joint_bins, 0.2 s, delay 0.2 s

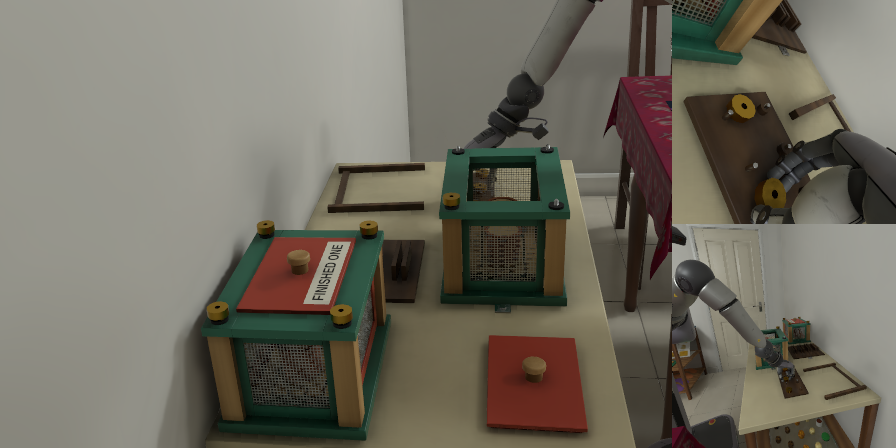R joints 136 48 -9 102 -54 6 1, 480 -359 22, 0 0 -100, 100 9 0, 21, tips 13 22 105, 20 55 105, 6 55 105, -8 34 55. Torso joints 737. Base. Camera 826 1042 661, -3 -90 -44, -99 8 -9

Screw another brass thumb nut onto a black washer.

128 128 128 128 128 128 128 15 128 130 127 128 127 128 127 127 127 128 128 127 128 128 128 128
